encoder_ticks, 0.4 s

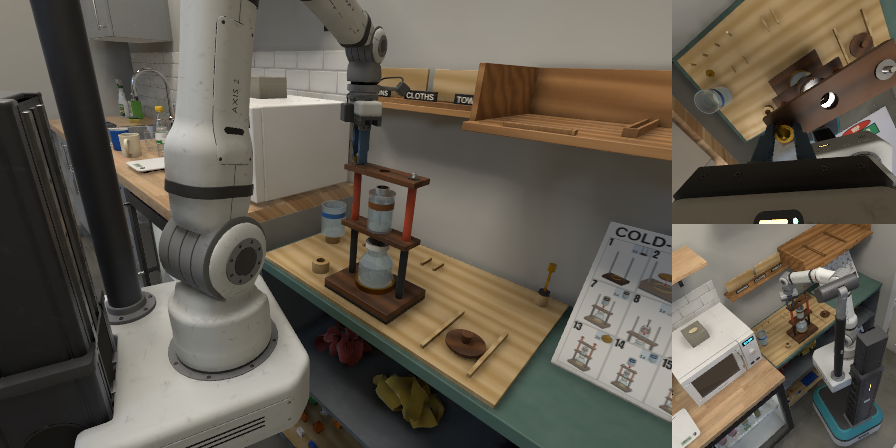R joints -31 4 110 0 66 42, 420 213 342, 1 0 -100, -20 -98 0, 25. Torso joints 491. Base. Camera -2 -472 520, 43 81 -40, 89 -46 4
1698,2089,3299,2046,2801,2529,25,491,0,0,2048

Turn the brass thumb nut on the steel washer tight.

1699,2090,3298,2046,2801,2513,15,491,0,0,2048
